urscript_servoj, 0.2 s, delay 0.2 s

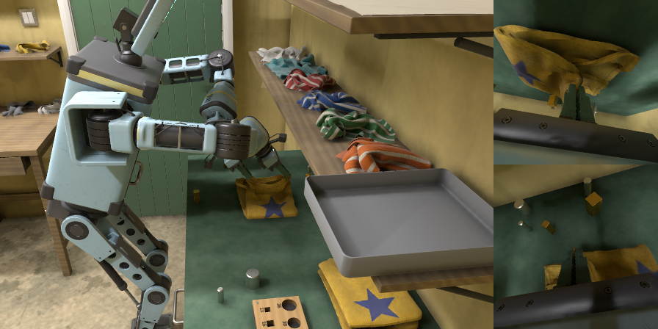R joints 109 14 -110 93 -137 67 96, 593 -23 891, 64 2 -76, 2 -100 -1, 3. L joints 122 1 -121 111 -127 73 -57, 454 -23 891, 58 0 -81, 0 100 0, 3. Torso joints 448. Base. Camera 314 -1265 1600, 9 88 -47, 99 -11 0
servoj([1.9052, 0.2459, -1.9186, 1.6206, -2.3898, 1.1717, 1.6719]) # right
rq_move(248) # right
servoj([2.1207, 0.0168, -2.1166, 1.9290, -2.2112, 1.2754, -1.0022]) # left
rq_move(248) # left
set_torso([0.448])
set_base([0.000, 0.000, 0.0000])

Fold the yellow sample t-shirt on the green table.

servoj([1.9050, 0.2464, -1.9188, 1.6207, -2.3910, 1.1712, 1.6723]) # right
rq_move(252) # right
rq_move(255) # left
set_base([0.000, -0.001, -0.0001])
